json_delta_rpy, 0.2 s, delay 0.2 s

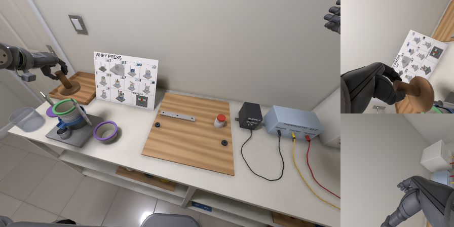R 518 -310 1444, 96 29 0, 28 -90 -33, 81, tips 13 -10 103, 18 89 104, 3 90 105, -11 90 102, -24 88 86. L 560 456 1203, 29 23 -93, -91 38 -19, 20, tips 13 -24 104, 20 -57 105, 6 -56 105, -9 -35 47, -18 -35 43. Base. Camera 131 5 1494, 66 3 -75, 5 -100 0

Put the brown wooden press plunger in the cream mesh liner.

{"left": {"position": {"x": 1.3, "y": 22.7, "z": -33.3}, "rotation": {"roll": 0.0, "pitch": 0.1, "yaw": 2.2}, "grip": 0.06}}
